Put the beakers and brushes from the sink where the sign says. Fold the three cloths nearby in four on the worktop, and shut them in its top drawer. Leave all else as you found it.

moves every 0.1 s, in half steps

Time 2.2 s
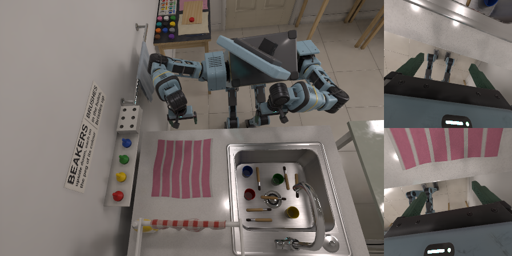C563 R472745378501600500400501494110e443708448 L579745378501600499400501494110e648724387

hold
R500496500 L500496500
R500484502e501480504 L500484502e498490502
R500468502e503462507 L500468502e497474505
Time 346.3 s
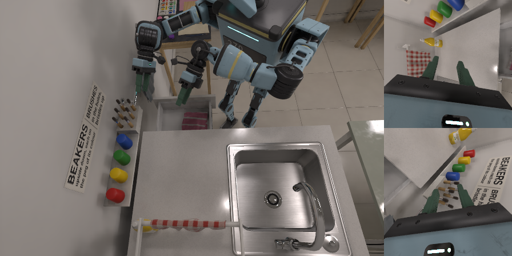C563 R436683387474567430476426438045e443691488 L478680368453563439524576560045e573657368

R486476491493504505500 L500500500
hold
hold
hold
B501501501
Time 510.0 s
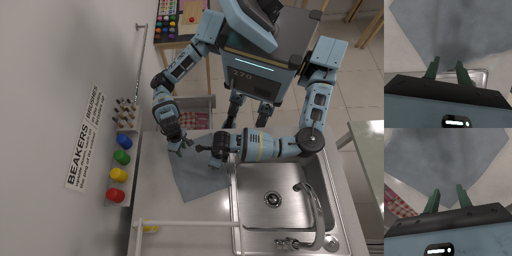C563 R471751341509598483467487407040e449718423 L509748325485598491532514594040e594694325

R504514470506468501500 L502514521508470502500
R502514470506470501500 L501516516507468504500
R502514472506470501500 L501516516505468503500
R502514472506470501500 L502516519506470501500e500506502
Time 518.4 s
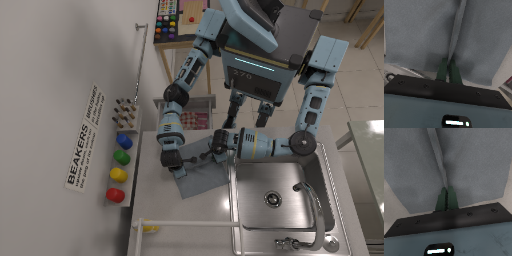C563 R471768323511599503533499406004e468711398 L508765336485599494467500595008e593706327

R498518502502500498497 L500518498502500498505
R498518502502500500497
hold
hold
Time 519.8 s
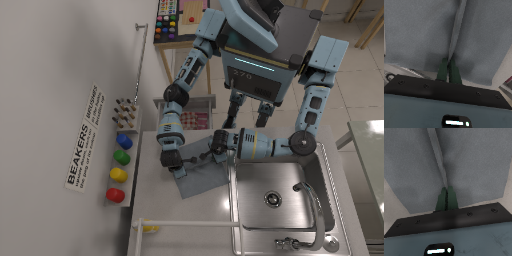C563 R471768323511599503533499406004e468711398 L508765336485599495468500595007e593706327

R500506502 L500506498
R498496502 L500494498
R498484502 L500484498500498500500
R500476500 L500476500500498500504
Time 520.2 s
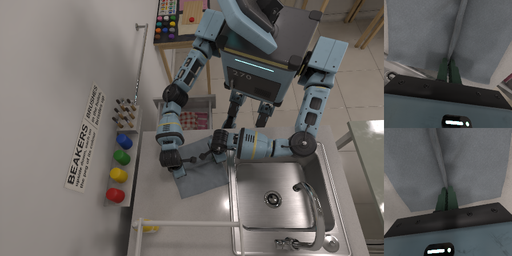C563 R471765323511599504532500405004e467711398 L508762336485599495467500594006e593706327

R502474500500498500500 L502474502
R502476500 L500474502
R500474500500500500500 L498474500500500500504
R500470500 L498470498
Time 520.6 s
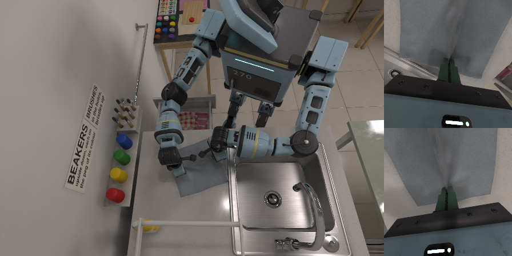C563 R471759323511599504533500406004e466708398 L508756336485599495467500594003e592703326

R498466500498502500500 L498466498498502498504
R498464500 L498464498498502498500
R498466500498502498500e491480502 L498464498498502500500
R498464500 L499462496
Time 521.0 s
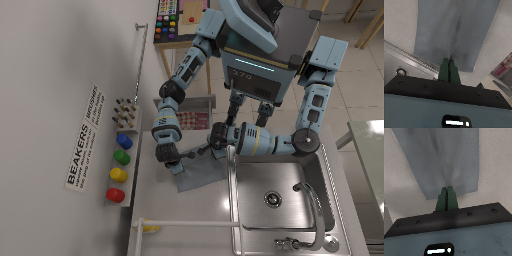C563 R470750323512599502532498405004e465704399 L508747336486599493468502595003e592698326

R498462500498500498500 L498464498498500500500
R500464500498500500500 L498464498498500498500
R498464500498502500500 L498462498498502498500e494472501
R498464500498502500500 L498462498498502500500e494470501
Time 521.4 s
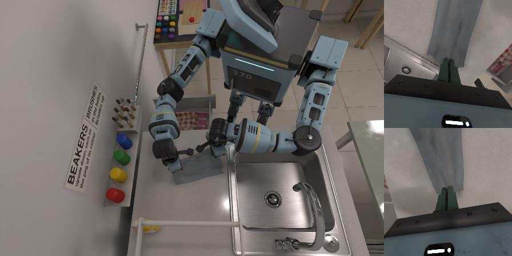C563 R470742323512599500531496405004e463700399 L508739335487599492469504595003e591693326

R498464500498502498500 L497464497498502500500
R496468499498504498500 L495468493498504500500
R492470498496506499500 L494470489496506499500
R488476499496508499500 L493476486496508499500
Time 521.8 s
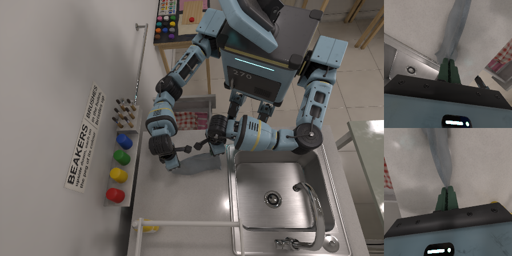C563 R469734322513599497528494404004e462697399 L507732333487599490472506596003e590688326

R486480499496512499500 L491478484496512499500
R488482498496514499500 L490482479496512499500
R489480496496512499500 L490482479496512499500
R486480497498512500500 L490482479496514499500
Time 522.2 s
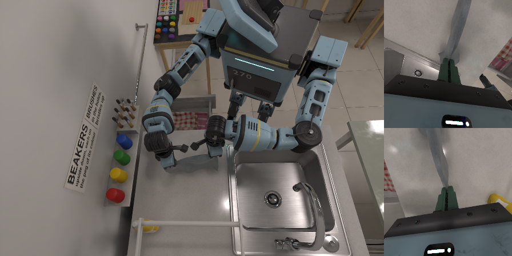C563 R466730322513599494519491402003e461695400 L505727329486598488481509598003e588685327

R486482499498512500500 L490482479498514500500
R490486498496510499500 L491486484498510500500
R492490498498508500500 L494490489498506500500
L497494495498504500500
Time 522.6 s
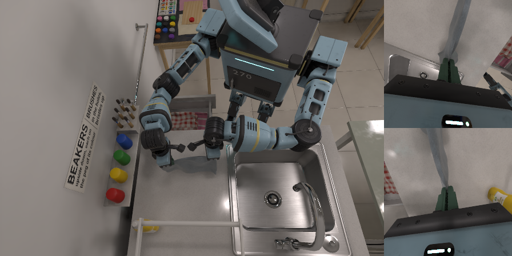C563 R463727321513599491512490401003e460694400 L503724326486598488488510599003e587683327

R500500500500502500500 L500498498
R500500500
hold
hold
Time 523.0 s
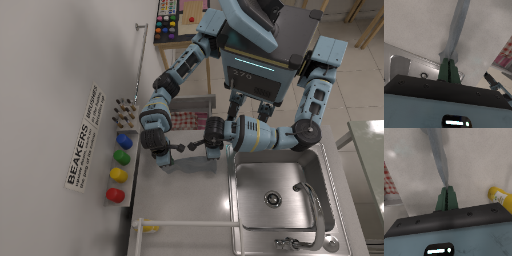C563 R463727321513599491511490401003e460693400 L503724326486598488488511599003e587683327

hold
hold
hold
hold
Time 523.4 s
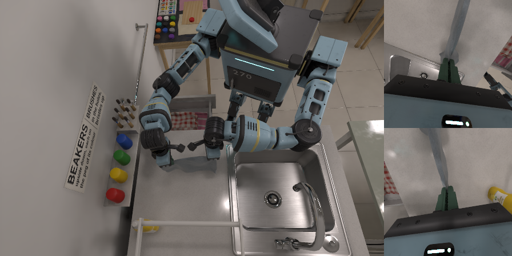C563 R463727321513599491511490401003e460693400 L503724326486598488488511599003e587683327

hold
hold
hold
hold
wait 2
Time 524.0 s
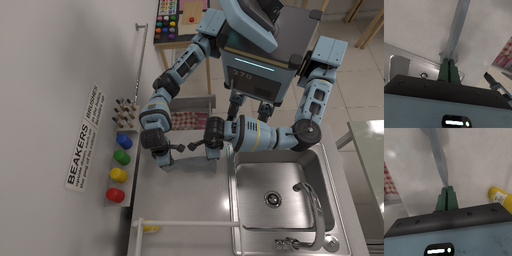C563 R463727321513599491511490401003e460694400 L503724326486598488488511599003e587683327

hold
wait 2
R498506498498500500500 L499506496
R497512493498502500500 L497510493498502500500
R496518491496504499500 L496516489498504500500
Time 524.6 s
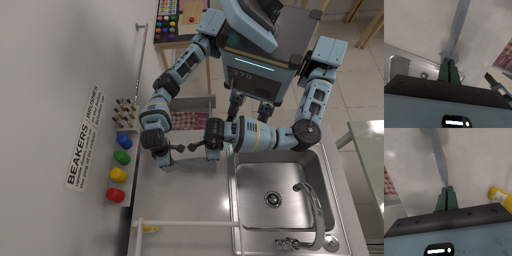C563 R463728321513599490511489401003e460694400 L503725325486598487489511599003e587684327

R496522491496504499500 L497520487496504499500
R495522495496504499500 L497522487496504499500
R496518499494502499500 L497520493496504499500
R496512507 L498516502
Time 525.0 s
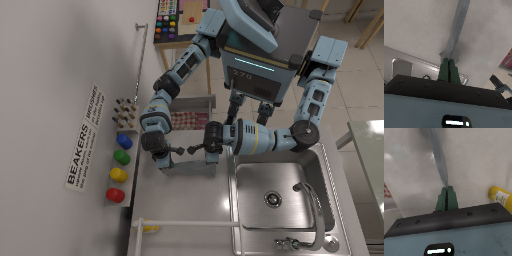C563 R462732320513598487508486401003e459697402 L502729323486598485492514599003e586686328

R499510516496502499500 L498512512496502501500
R500508520496502499500 L498508518
R499508522496500499500 L500506520496500499500
R500508520 L500506520496500499500
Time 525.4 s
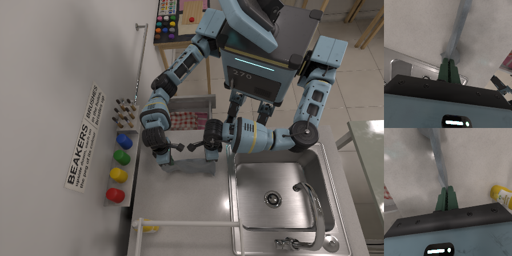C563 R462734323514598484508483402003e455701407 L502731326486597483492516598003e586687328

R500508520498500500500 L500506520496500499500
R502508521496500499500 L500508520496502499500
R500508520 L498508520
R500508520498500500500 L497508522496500499500e496496501
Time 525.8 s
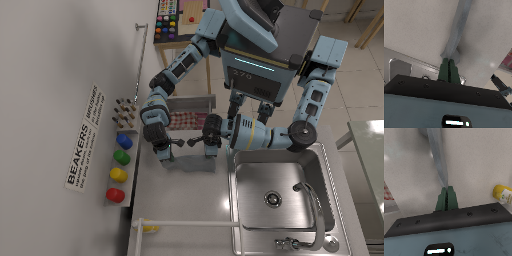C563 R462736328514597481507480402003e451705412 L502733330486597480493519598003e585687328

R500506520496502499500 L500508520496500499500
R500508520e482510527 L500506520
R500506520496500499500e484506527 L500504520498500502500
R500506520 L500506520496502501500
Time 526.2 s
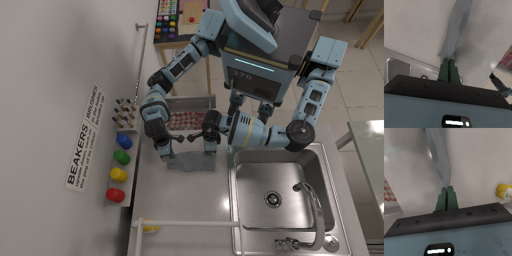C563 R462737332514597479507478403003e448707417 L501734334486597478493521598003e584687329

R500508520496500499500 L498508520496502499500
R500510520 L498510520496500499500
R500512520496500499500 L498512520496500499500
R497514522 L500512520496500499500
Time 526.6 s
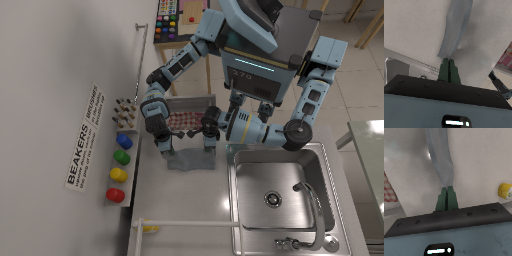C563 R461739337514596476507475403003e445710423 L501737339486596475494524597003e582687330

R497514522496500499500 L499514522496500499500
R500514520496500499500 L499514522496500499500
R500516520496500499500 L498516520496500499500
R498516520496500499500 L498516520496500499500
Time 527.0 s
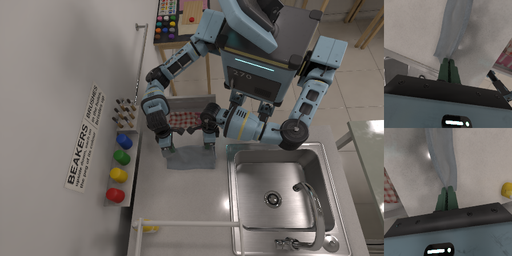C563 R461742341514595474506473404003e443713429 L501739343487595473494527596003e580689331

R500516520496500499500 L499516522496500501500
R499516522 L499514522
R500514520496500499500 L498514520496500499500
R499512516 L499512516
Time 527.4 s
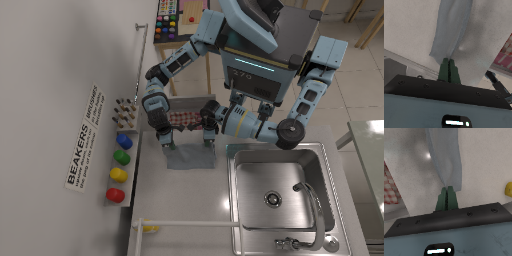C563 R461745346515595471506470405003e441716435 L500743348487594470494530595003e578690333

R498510512498500500500 L499508512
L499504506
hold
hold
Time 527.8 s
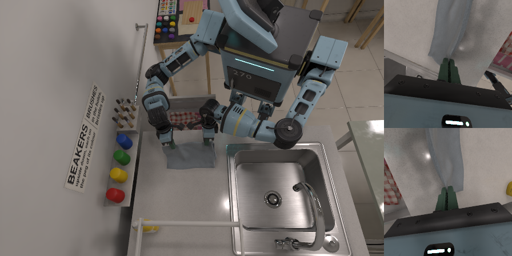C563 R460747347515594470506469405003e441716437 L500744350487594469494530595003e577691333

hold
R501492496498500502500 L501492496498500500500
R502482492 L502482492496500501500
R502470488496500499500 L501470486496502501500
R501464484496502499500 L502462482496502499500
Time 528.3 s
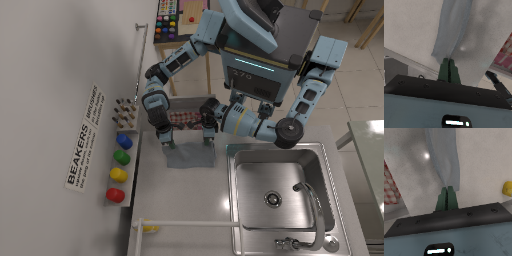C563 R461744346514594469506468406003e441715436 L500742349486594467494532595003e577689333

R500460482496502501500 L502458480494500499500
R502460482494500501500 L502460482494500501500
R502460482 L500460482494500501500e505470497
R502462480494500499500 L501462478494500499500e504470499
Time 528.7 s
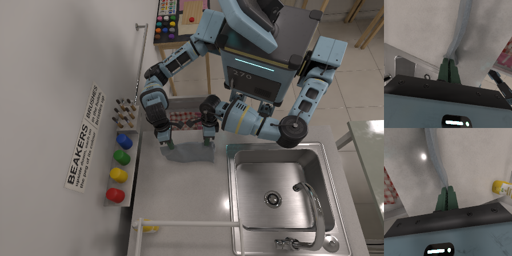C563 R461735342514593465506464407003e441712432 L501732344486592464494536593003e578684332

R502470472492500500500 L502470472492500498500e507476497
R502480464490500500500 L502480464490500500500
R503490458490500500500 L503490458490500500500
R501490455490502500500 L501492455490500500500
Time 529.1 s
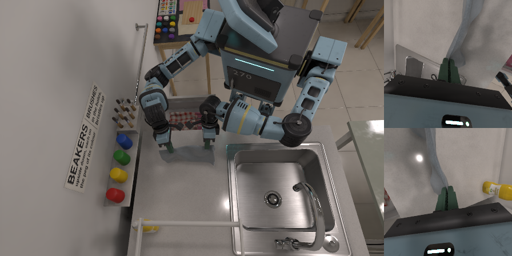C563 R461730334515590459506458409003e443710427 L501727337487590458495542591003e580680331

R502492453488500499500 L502494453488500499500
R501492455488500499500 L504494454488500499500
R501492455488500499500 L503494456490500500500
R501492455488500499500 L503494458490500500500
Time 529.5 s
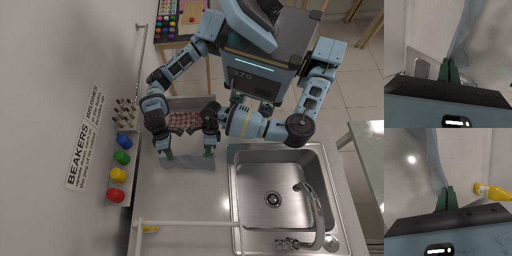C563 R462728325515587452505451413003e446710422 L502726327487586451495549587003e582679330

R502494464490500500500 L502494464490500500500
R501496474 L501496474
R501498486496500501500 L501498486496500499500
hold
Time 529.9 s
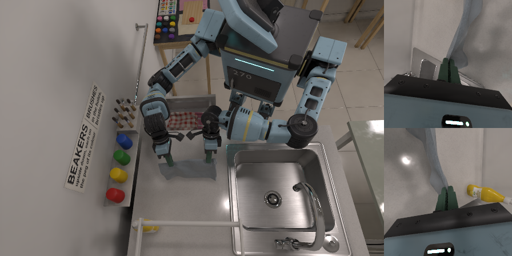C563 R463727318515584448505447415003e448710418 L502725321487584447495553584003e583678329

hold
hold
hold
hold
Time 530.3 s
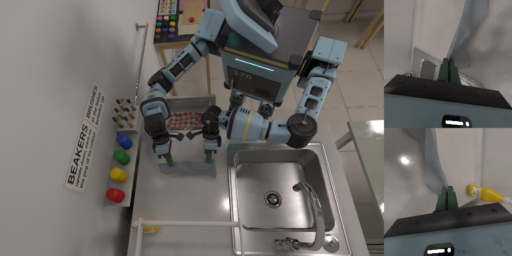C563 R462728319515584448505446416003e448710419 L502725321488583446495554584003e583678329

hold
hold
hold
hold
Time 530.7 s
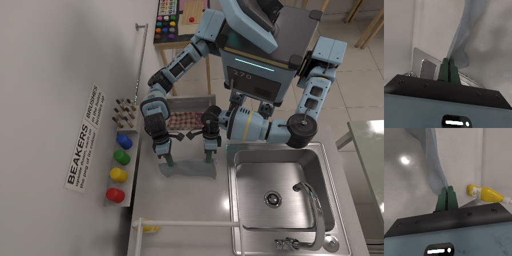C563 R463728319515584448505447416003e448710419 L502725321488583446495554584003e583678329

hold
hold
hold
hold
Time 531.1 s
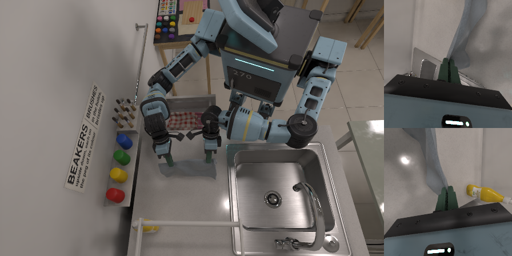C563 R462728319515584448505447416003e448710419 L502725321488583446495554584003e583678329

hold
hold
hold
hold
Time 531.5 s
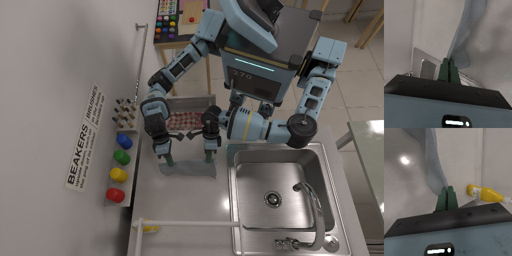C563 R462728319515584448505447416003e448710419 L502725321488583446495554584003e583678329

hold
R500498490 L499500496500504500500
R501496478 L500498490500508500500
R501494467502500498500 L502496482502514500500
